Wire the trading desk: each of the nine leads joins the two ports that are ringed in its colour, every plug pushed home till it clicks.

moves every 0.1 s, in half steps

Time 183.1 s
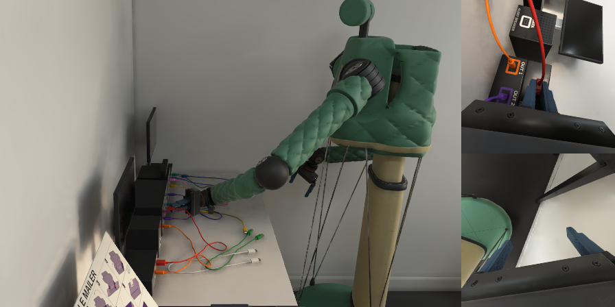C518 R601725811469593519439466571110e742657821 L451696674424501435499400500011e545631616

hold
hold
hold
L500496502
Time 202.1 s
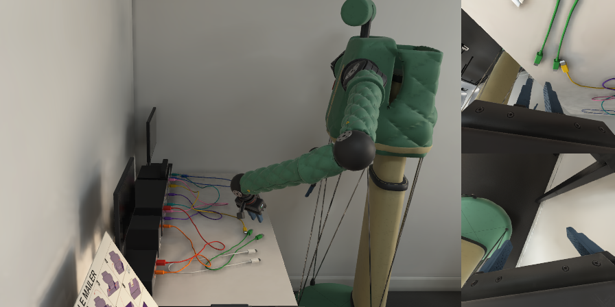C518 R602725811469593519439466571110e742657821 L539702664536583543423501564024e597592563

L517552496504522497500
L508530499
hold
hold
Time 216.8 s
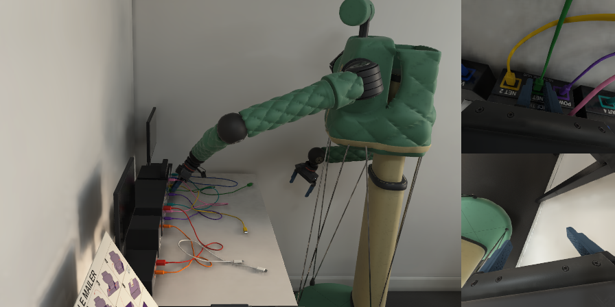C518 R602725811469593518439466571110e742656821 L441712761445583497507500400023e510605660

L504494499
L520482501
L536464503
L544442502e495470479
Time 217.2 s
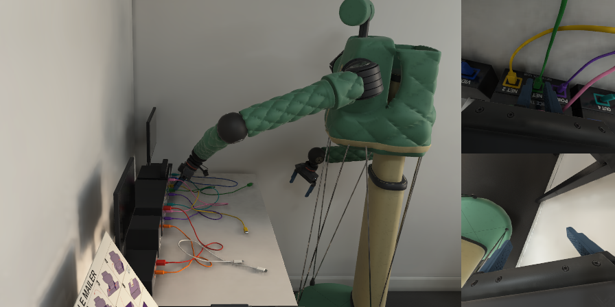C518 R602725811469593518439466571110e742656821 L445709761445583497506500400023e511603657

L544426502e493462477
L540412503e493456475
L532406502e495456475
L524416501e494458483
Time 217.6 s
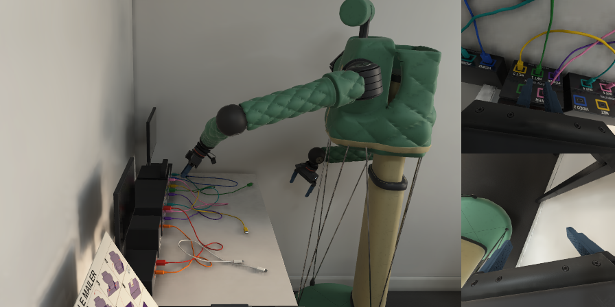C518 R602725811469593518439466571110e743656821 L453691761444583497507500400023e509594651

L518442502
L508470501
hold
hold
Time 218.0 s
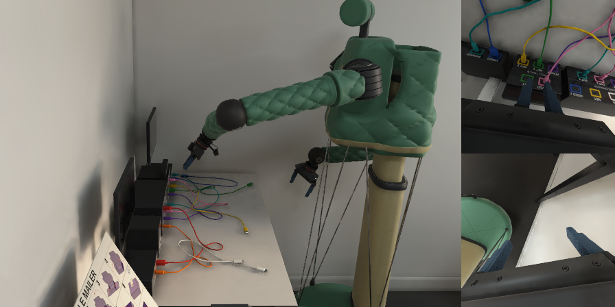C518 R602725811469593518439466571110e742656821 L455683761445583497507500400023e509590650

hold
hold
hold
L504496501
hold
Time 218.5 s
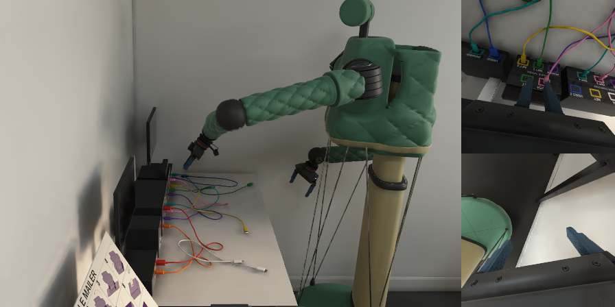C518 R602725811469593518439466571110e742656821 L455683762445583497507500400023e509590650

hold
L502498498
hold
hold
Le504516501
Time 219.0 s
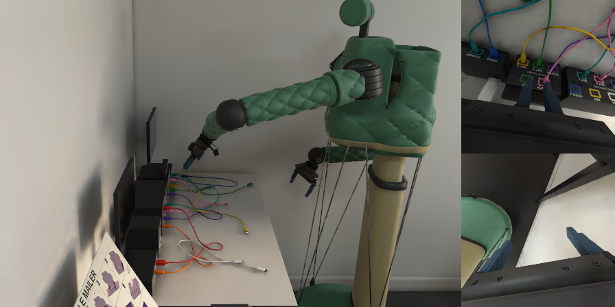C518 R602725811469593518439466571110e742656821 L455684761445583497507500400023e509590649

Le513540492
L502498500e522562487
Le524564487
Le525566491
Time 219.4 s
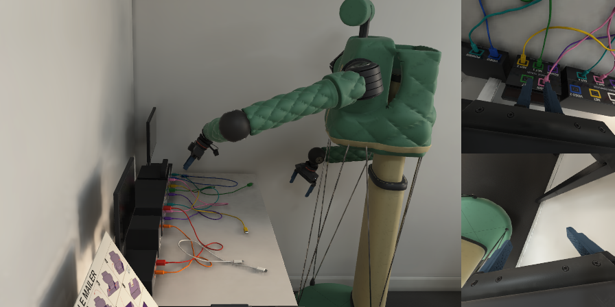C518 R602725811469593518439466571110e742656821 L455684761445583497507500400023e513600646

Le527566491
Le529566494
Le531568498
Le530566500
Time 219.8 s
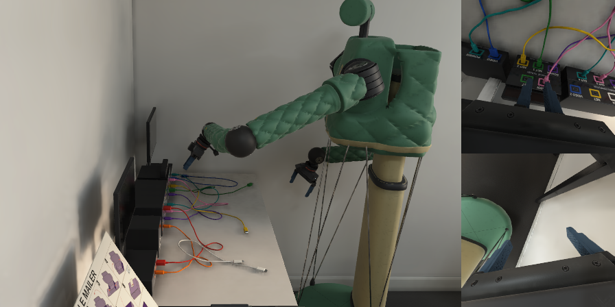C518 R602725811469593518439466571110e742656821 L455684761445584497507500400023e519614645

Le530562502
Le531562506
Le533562508
Le535562510
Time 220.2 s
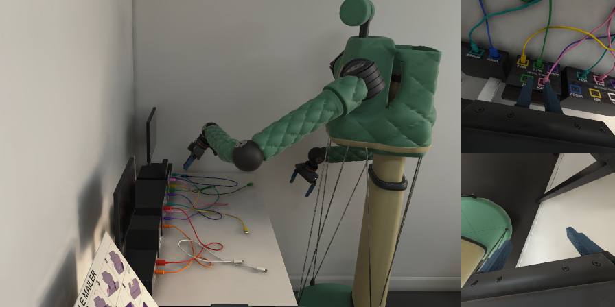C518 R602725811469593518439466571110e742656821 L455684761445584497506500400023e526628645

Le535560512
Le534558514
Le525540513
hold
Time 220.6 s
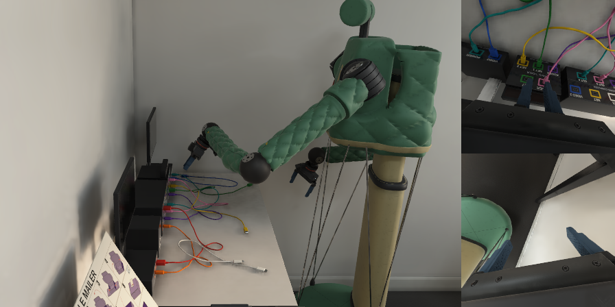C518 R602725811469593518439466571110e742656821 L455684761445584497507500400023e533639647

hold
hold
hold
L523498511500518500508
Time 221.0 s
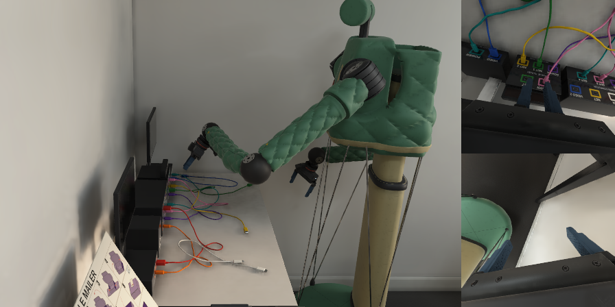C518 R602725811469593518439466571110e742656821 L455684762445583497505500400023e533639647

L547500524500538498500
L568504535501554496500
L583504545499564496500e502484466
L587504547499568496500e498478469
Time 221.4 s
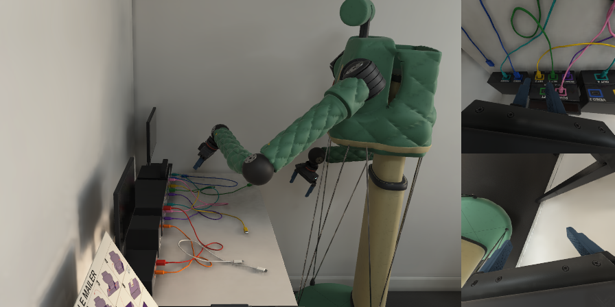C518 R602725811469593518439466571110e742656821 L471685770450585519464500407031e535637640

L589502549499570496500e493474475
L589504549499572496500e490474483
L590510552499572496500e485474492
L589518549498572498500
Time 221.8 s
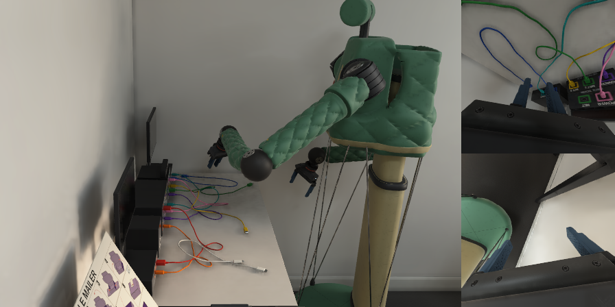C518 R602725811469593518439466571110e742656821 L489687781468586540422500438031e533632636

L589526547496572498500
L590528550496570498500
L589526549496570498500
L590522550496572498500
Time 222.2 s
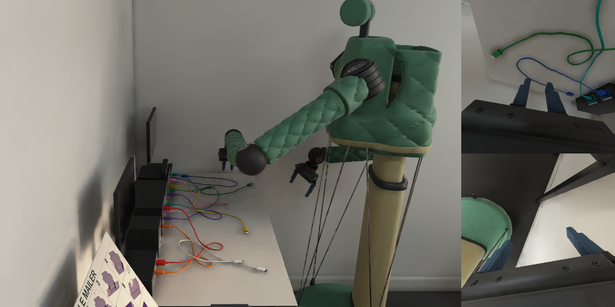C518 R602725811469593518439466571110e742657821 L508693791493588548401500486031e528628640

L589518549496572499500e461472554
L590516550496572499500
L589516547494570501500
L585520545496566501500
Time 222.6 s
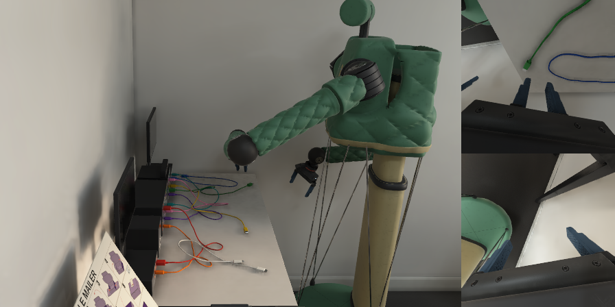C518 R602725811469593518439466571110e742656821 L527698801517589542407500537031e521623654

L578528540496562501500
L553544527498542500500
L521550511500518500500
L508534499
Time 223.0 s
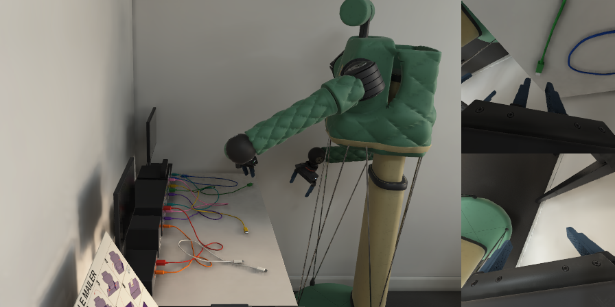C518 R602725811469593518439466571110e742656821 L536707806527590535420500560031e519626665

hold
hold
hold
L500498500
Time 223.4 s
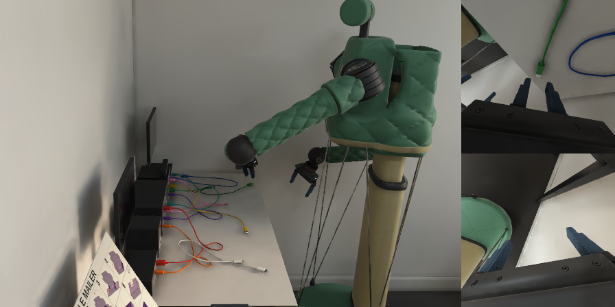C518 R602725811469593518439466571110e742656821 L536708806526590535420500560031e519627665

hold
L502510498
L502532498
L500548498498498500500e509518511
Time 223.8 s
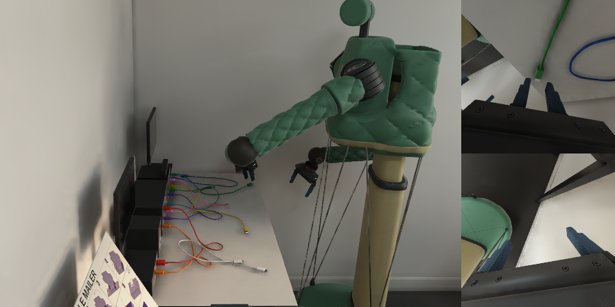C518 R602725811469593518439466571110e742656821 L536713806526590535420500560031e520629666

L500550498e509518511
L500538498e507514507
L502516498
hold
